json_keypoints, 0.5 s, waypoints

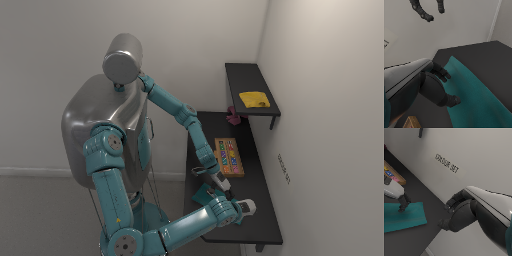R 541 -284 163, 4 29 -96, 94 31 13, 30, tips 15 24 125, 21 69 125, 4 69 125. L 484 -122 43, -1 0 -100, -83 56 0, 53, tips 15 -13 125, 21 -81 126, 4 -81 125. Base. Camera 345 -793 961, 0 79 -61, 100 2 3
{"right": {"points": [536.5, -319.0, 277.5, 517.4, -292.1, 159.4, 564.9, -276.6, 166.0], "thumb": [15.2, 24.0, 124.6], "index": [21.0, 69.3, 125.3], "middle": [4.0, 69.4, 125.5]}, "left": {"points": [484.8, -122.0, 163.2, 454.1, -101.3, 43.4, 514.3, -142.5, 43.1], "thumb": [14.9, -12.9, 124.7], "index": [21.1, -81.0, 125.6], "middle": [3.6, -80.9, 125.1]}, "base": [0.0, 0.0, 0.000]}

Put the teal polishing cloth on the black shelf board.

{"right": {"points": [536.6, -319.0, 277.4, 517.4, -292.1, 159.3, 564.9, -276.6, 165.9], "thumb": [15.4, 23.9, 124.5], "index": [21.0, 69.4, 125.3], "middle": [4.1, 69.5, 125.5]}, "left": {"points": [486.7, -125.4, 134.6, 455.6, -106.7, 14.5, 518.1, -144.6, 14.7], "thumb": [15.0, -12.7, 124.7], "index": [21.1, -81.2, 125.6]}, "base": [0.0, -0.1, 0.000]}
